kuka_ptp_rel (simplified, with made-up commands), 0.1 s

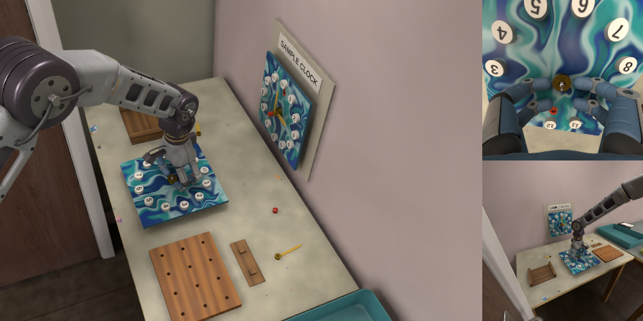R joints -30 47 87 1 47 -77, 843 324 834, -1 1 -100, -28 96 1, 30, tips 19 -23 131, 18 23 131, -18 23 131, -18 -23 131. Torso joints 371. Base. Camera 630 -411 1723, 32 60 -73, 91 -40 7

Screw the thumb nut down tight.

PTP_REL {A1 -0.36, A2 0.04, A3 -0.11, A4 0.10, A5 0.43, A6 -12.43}
GRIP(26.0)
SET_thumb({thumb_x 0.0, thumb_y 2.9, thumb_z 0.0})
SET_index({index_x 0.0, index_y -3.9, index_z -0.1})
SET_middle({middle_x 0.0, middle_y -4.0, middle_z -0.2})
SET_ring({ring_x 0.0, ring_y 4.0, ring_z -0.2})
